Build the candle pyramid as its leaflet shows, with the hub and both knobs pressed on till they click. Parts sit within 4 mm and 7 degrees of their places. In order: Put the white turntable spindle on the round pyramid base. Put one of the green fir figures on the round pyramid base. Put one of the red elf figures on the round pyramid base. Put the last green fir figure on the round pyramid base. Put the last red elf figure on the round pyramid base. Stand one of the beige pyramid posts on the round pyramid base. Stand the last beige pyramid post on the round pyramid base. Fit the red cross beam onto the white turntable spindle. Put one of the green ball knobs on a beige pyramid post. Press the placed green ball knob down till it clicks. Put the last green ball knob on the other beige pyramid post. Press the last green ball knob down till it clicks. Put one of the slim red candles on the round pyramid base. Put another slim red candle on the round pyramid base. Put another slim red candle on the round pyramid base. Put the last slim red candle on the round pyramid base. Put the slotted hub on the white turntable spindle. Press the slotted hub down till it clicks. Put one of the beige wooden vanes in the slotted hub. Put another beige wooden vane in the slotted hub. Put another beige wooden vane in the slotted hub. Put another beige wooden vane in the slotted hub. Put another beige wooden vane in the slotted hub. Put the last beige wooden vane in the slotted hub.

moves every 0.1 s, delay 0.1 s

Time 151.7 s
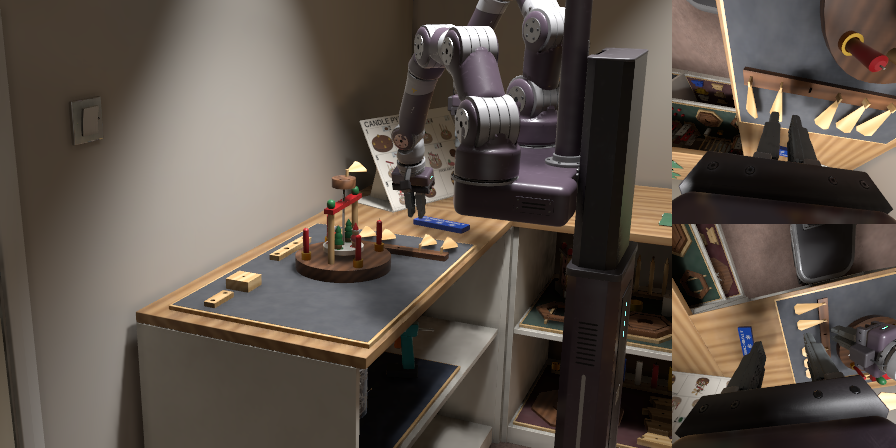C516 R585606814500600500455500411055e607496774 L555649793515594530410500543018e556536736

L506524502
L501515499
hold
L500501499500500500500
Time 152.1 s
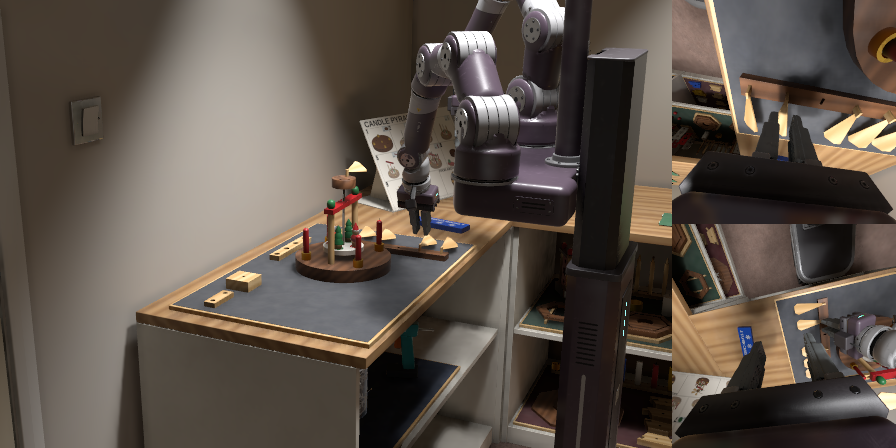C516 R584606814500600500455500411055e607496774 L557658794515594531410500543018e558546739

hold
hold
L500508499
L500516499
